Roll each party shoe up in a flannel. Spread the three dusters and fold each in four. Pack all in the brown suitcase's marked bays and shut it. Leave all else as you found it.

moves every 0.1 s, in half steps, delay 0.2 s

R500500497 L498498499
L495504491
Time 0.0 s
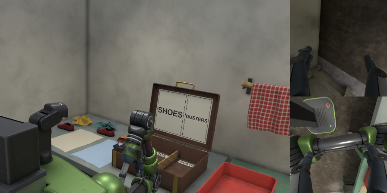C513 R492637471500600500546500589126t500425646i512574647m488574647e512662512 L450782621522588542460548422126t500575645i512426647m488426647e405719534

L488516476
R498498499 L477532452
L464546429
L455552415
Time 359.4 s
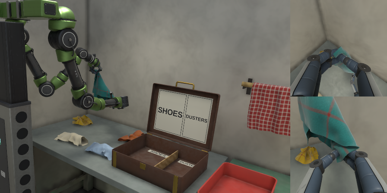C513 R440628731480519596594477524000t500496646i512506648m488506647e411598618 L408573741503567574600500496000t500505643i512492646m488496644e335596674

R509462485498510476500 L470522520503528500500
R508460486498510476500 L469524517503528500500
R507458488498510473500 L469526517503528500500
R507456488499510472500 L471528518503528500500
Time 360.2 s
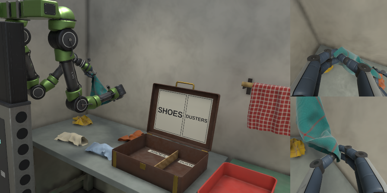C513 R444615726498524597585449514000t500496646i512506648m488506647e404602610 L399582749528565571593500463000t500505643i512492646m488496644e318601673

R505448491496508466500 L473542515504528498500
R502450491493508467500 L475542516504528495500
R501452493493508467500 L477542513504526495500
R499452494493506467500 L480544513505526496500
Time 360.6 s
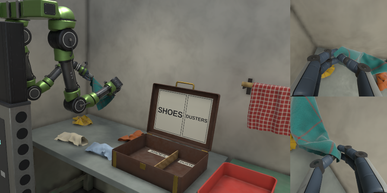C513 R445606725508526596574433512000t500497646i512506647m488506647e402602608 L395589751540563567586500448000t500505643i512492646m488496644e311603670

R498456499493504467500 L483544509505526496500
R498458499492504468500 L487542507505526496500
R494460501492504471500 L489540504505526496500
R490462503492502471500 L494540501505524496500
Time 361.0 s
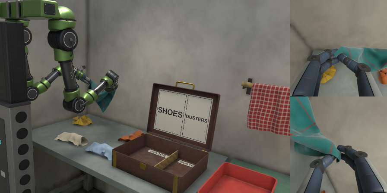C513 R446599724517528594559420513000t500497646i512505647m488506647e401602608 L392597754552560561576500435000t500505643i512492646m488496644e307603667

R485464506492502471500 L496540499504524495500
R483466509491502473500 L497538498504522495500
R480468513491502473500 L496536495505522494500
R476470514491500475500 L498534493505520494500
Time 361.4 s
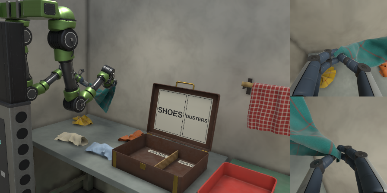C513 R444592725523529593545412517000t500497646i512505647m488506647e401602610 L392604754562557554566500425000t500505643i512492646m488496644e306603667

R473472515491500475500 L499534492505520494500m500504499
R473472515493500477500 L500534490505520494500
R475474516492500478500 L500532490505518494500
R476476514492500478500 L500530490505518494500t500493497
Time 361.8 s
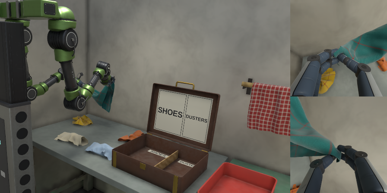C513 R441588728528531591531407521000t500497646i512505647m488506647e400601614 L392610753570553548556500417000t500505643i512493646m488496644e305603666

R476480514492498481500 L503528490503516492500i500509496
R476480514493498482500 L503526490503516492500
R477482513493498482500 L504524488502514494500
R480484510494500485500 L503520490502512494500
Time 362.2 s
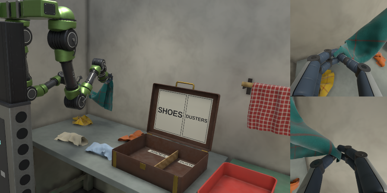C513 R437584731532531590519405526000t500497646i512505647m488506647e399600618 L392616752577548541547500412000t500505643i512492646m488496644e305603667

R485488506
R493494502498500496500 L501506496501504498500
hold
hold
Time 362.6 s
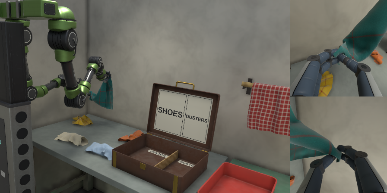C513 R434581733534531589512405529000t500497646i512505647m488506647e398599622 L393619750581545537541499409000t500505643i512492646m488496644e305603667

R500498497
L500498497
hold
R500498497 L501498496
R501500496
hold
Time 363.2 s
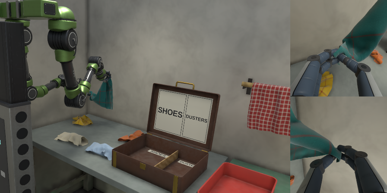C513 R434581733534532589512405529000t500497646i512505647m488506647e398599622 L393619750581545536541500409000t500505643i512492646m488496644e305603668

hold
hold
hold
Lt500496498i500506497m500501499
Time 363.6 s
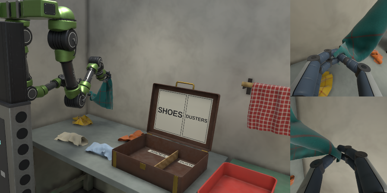C513 R434582733534532589512405529000t500497646i512505647m488506647e398599622 L393619750581545536541500409000t500505643i512492646m488496644e305603667

Lt500508501i500495500m500490501
Lt500522503i500482501m500482502
Lt500525503i500478501m500476502
Lt500521502i500481501m500481502
Lt500511500
Lt500504500i500496500
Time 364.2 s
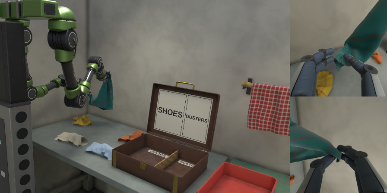C513 R434582733534532589512405529000t500497646i512505647m488506647e398599622 L393619750581545536541500409030t500524645i512477647m488478646e305603667

hold
hold
hold
hold
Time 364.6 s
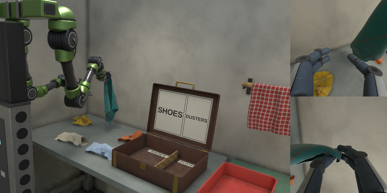C513 R434582733534532589512405529000t500497646i512505647m488506647e398599622 L393619750581545536541500409044t500531645i512470647m488471647e305603667

hold
L498500496501502498500
L496502492502506497500
L491508488502510494500
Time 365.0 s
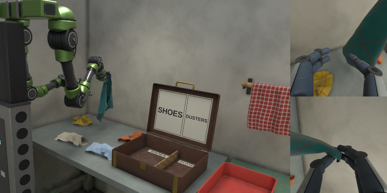C513 R434582733534532589512405529000t500497646i512505647m488506647e398599622 L393619750581545536541500409044t500531645i512470647m488471647e305603667

L486512482503516492500
L483516479503520490500
L484516478504522488500
L487518477504520488500
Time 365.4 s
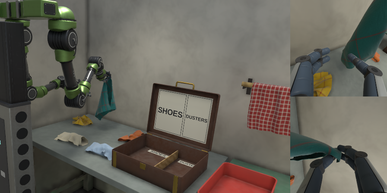C513 R434582733534532589512405529000t500497646i512505647m488506647e398599622 L392621748585542531535500406044t500531645i512470647m488471647e305603667

L493520477504520488500
L497520475503518487500
L501520476503516487500
L503520477501514488500
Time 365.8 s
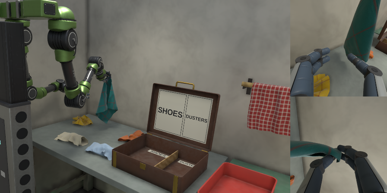C513 R434582733534532589512405529000t500497646i512505647m488506647e398599622 L390624744591535521523500403044t500531645i512470647m488471647e305603668

L507520478503514490500
L507520478503512490500
L510520477503512490500
L509520479502510491500
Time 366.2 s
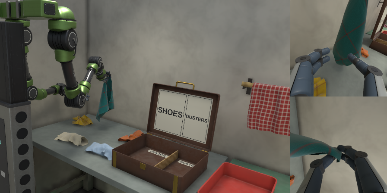C513 R434582733534532589512405529000t500497646i512505647m488506647e398599622 L391628740595528514514500401044t500531645i512470647m488471647e305603669

L508516483501510493500
L504510488
L503504492
hold
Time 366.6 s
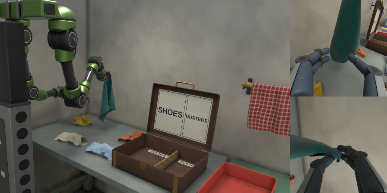C513 R434582733534532589512405529000t500497646i512505647m488506647e398599622 L392631737597523508508500400044t500531645i512470647m488471647e306603670

hold
hold
hold
hold
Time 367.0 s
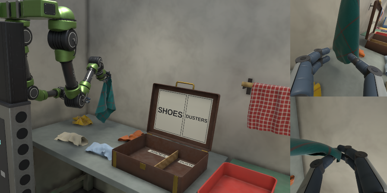C513 R434582733534532589512405529000t500497646i512505647m488506647e398599622 L393631736597522507507500400044t500531645i512470647m488471647e306603671

hold
hold
hold
hold
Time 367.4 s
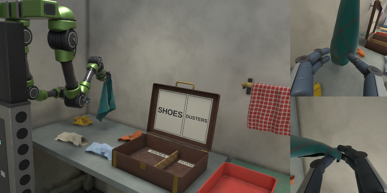C513 R434582733534532589512405529000t500497646i512505647m488506647e398599622 L393631736597522507507500400044t500531645i512470647m488471647e306603671

hold
hold
hold
hold
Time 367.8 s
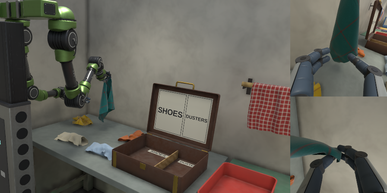C513 R434582733534532589512405529000t500497646i512505647m488506647e398599622 L393631736597522507507500400044t500531645i512470647m488471647e306603671

hold
hold
hold
hold
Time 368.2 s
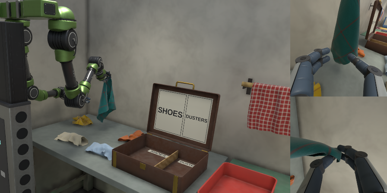C513 R434582733534532589512405529000t500497646i512505647m488506647e398599622 L393631736597522507507500400044t500531645i512470647m488471647e306603671

hold
hold
hold
hold
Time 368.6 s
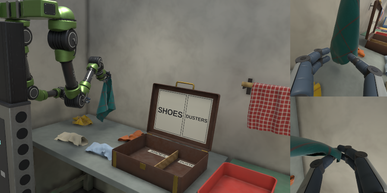C513 R434582733534532589512405529000t500497646i512505647m488506647e398599622 L393631736597522507507500400044t500531645i512470647m488471647e306603671

hold
hold
hold
hold
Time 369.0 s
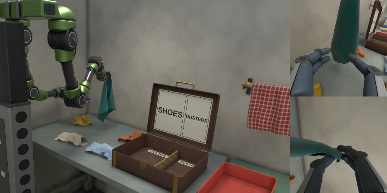C513 R434582733534532589512405529000t500497646i512505647m488506647e398599622 L393631736597522507507500400044t500531645i512470647m488471647e306603671

hold
hold
hold
hold
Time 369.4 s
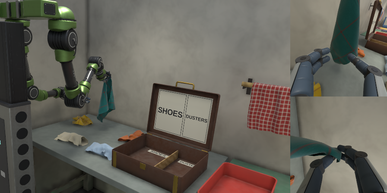C513 R434582733534532589512405529000t500497646i512505647m488506647e398599622 L393631736597522507507500400044t500531645i512470647m488471647e306603671

hold
hold
hold
hold
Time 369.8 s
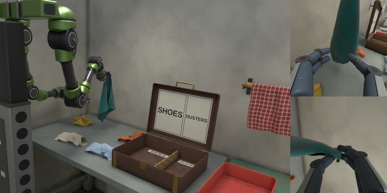C513 R434582733534532589512405529000t500497646i512505647m488506647e398599622 L393631736597522507507500400044t500531645i512470647m488471647e306603671

hold
hold
hold
hold
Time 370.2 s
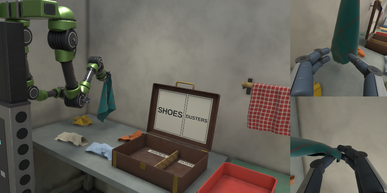C513 R434582733534532589512405529000t500497646i512505647m488506647e398599622 L393631736597522507507500400044t500531645i512470647m488471647e306603671

hold
hold
hold
hold
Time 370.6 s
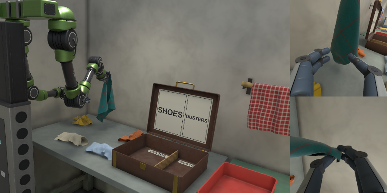C513 R434582733534532589512405529000t500497646i512505647m488506647e398599622 L393631736597522507507500400044t500531645i512470647m488471647e306603671

hold
hold
hold
hold
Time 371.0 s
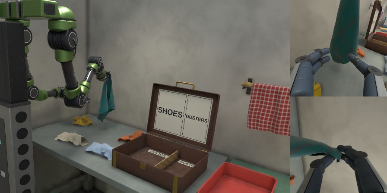C513 R434582733534532589512405529000t500497646i512505647m488506647e398599622 L393631736597522507507500400044t500531645i512470647m488471647e306603671

hold
hold
hold
hold
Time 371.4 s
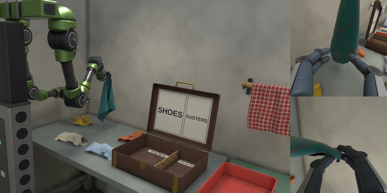C513 R434582733534532589512405529000t500497646i512505647m488506647e398599622 L393631736597522507507500400044t500531645i512470647m488471647e306603671

hold
hold
hold
R500498500503506502500
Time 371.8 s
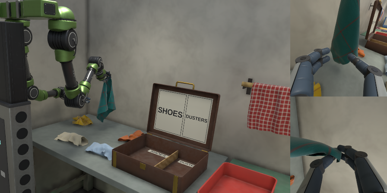C513 R434582733534532589512405529000t500497646i512505647m488506647e398599622 L393631736597522507507500400044t500531645i512470647m488471647e306603671

R500498500505512506500 L501500496501498498500
R500500503510520510500 L502500494501494498500
R499500504512528514500 L503500492500492500500
R498500506515532517500 L503498492500492500500
R498498506517534518500 L505498494500492500500
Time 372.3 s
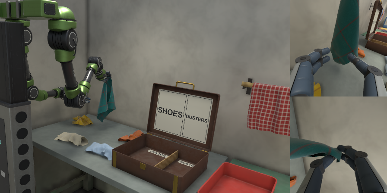C513 R434582733538530587516405526000t500497646i512505647m488506647e398599622 L393631736597522508509500400044t500531645i512470647m488471647e306603670

R501498506517534518500 L505498494500492500500
R501500506515534519500 L505500494500492500500
R501500506514534518500 L505500494500492500500
R499498507514534518500 L505498494501492498500
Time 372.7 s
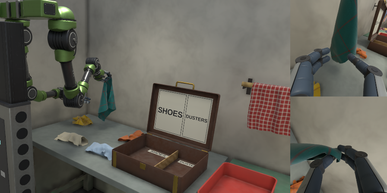C513 R434582734552527581530405513000t500497646i512506648m488505647e396599622 L394631736597522513513500401044t500531645i512470647m488471647e305603667

R499498507515534517500 L505498494500492500500
R499498507517534518500 L503500492500492500500
R501498506517534518500 L505500494500492500500
R501498506515534519500 L505498494500492500500
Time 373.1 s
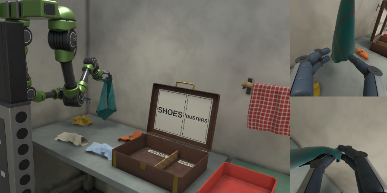C513 R435582736565527571541409498000t500497646i512506648m488505647e395599625 L395631735596522518518500402044t500531645i512470647m488471647e304604664

R501498506514534518500 L505498494500492500500
R501498508514534518500 L503500492500492500500
R502498507515534517500 L503500492501492498500
R502500507517534518500 L505500494501492498500
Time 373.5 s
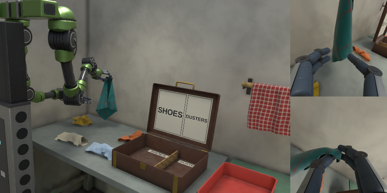C513 R435582737575529559549415480000t500497646i512506648m488505647e394597628 L396632734595522522523500403044t500531645i512470647m488471647e303604662

R502498507517534518500 L505498494500492500500
R502498507515534519500 L506498492500492500500
R502496507514532518500 L506500492500492500500
R499498507514532518500 L505500494500492500500
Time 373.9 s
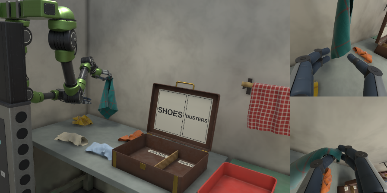C513 R436582738583533545551423462000t500497646i512506648m488505647e393595633 L396632734594522527528500404044t500531645i512470647m488471647e301604659

R499498507517534518500 L505498494500492500500
R502498507517534518500 L505498494500492500500
R502496507517534518500 L505500491500492500500
R504496505514534518500 L505500491500492500500
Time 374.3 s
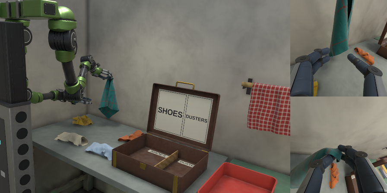C513 R436582740587539531550432446000t500497646i512506648m488505647e393593639 L397632733592522532532500405044t500531645i512470647m488471647e300604657

R502496507514534518500 L505500494501492498500
R505498506514534518500 L505498494501492498500
R504498508517534518500 L505498494500492500500
R505498506517534518500 L506498492500492500500
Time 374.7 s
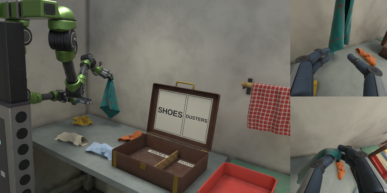C513 R437582741587546517544443430000t500497646i512506648m488505647e393589644 L398632732591522536537500407044t500531645i512470647m488471647e299604655

R504496505517534518500 L506500492500492500500
R504496505515534519500 L505500494500492500500
R504496505514534518500 L505500494500492500500
R505496506514532518500 L503498492500492500500
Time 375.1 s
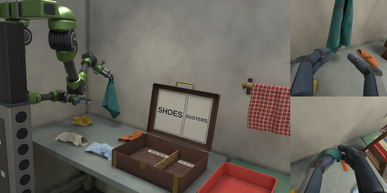C513 R437582742584555504533454418000t500497646i512506648m488505647e393585650 L399632732589522540541500409044t500531645i512470647m488471647e297604653

R504498505512528514500 L503498492500492500500
R503498502511522511500
L504500495
R501498498 L502500497501498498500
